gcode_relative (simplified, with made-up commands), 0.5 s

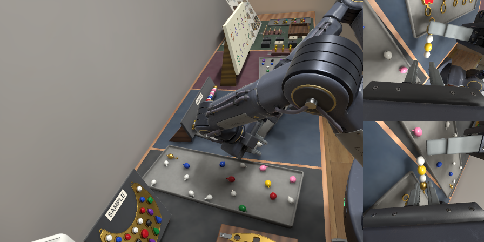R 469 12 893, 36 61 -71, 36 61 71, 15. L 413 70 904, -35 -59 -72, -29 -67 69, 23. Base. Camera 205 719 1440, 49 -69 -53, -85 -50 -14

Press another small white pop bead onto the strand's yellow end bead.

T1 G91 G1 X-24.9 Y-20.4 Z0.1 A-5.3 B11.3 C-10.2 S0.0
T2 G91 G1 X-11.4 Y19.2 Z-3.0 A21.2 B7.3 C28.3 S23.5
